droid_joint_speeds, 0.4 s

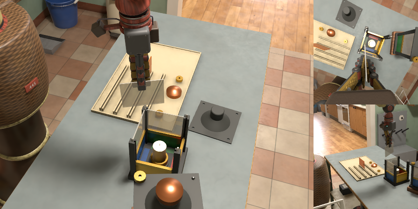R joints 4 19 23 84 3 52 -40, 660 -30 304, 5 4 -100, 57 -82 -1, 2. Torso joints 326. Base. Camera 977 -569 881, -31 62 -72, 88 47 2

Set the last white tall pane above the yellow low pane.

[0.18, 0.30, -0.13, -0.39, -0.02, 0.16, 0.41, 1.00, 0.000, 0.000, 0.000, 0.000]
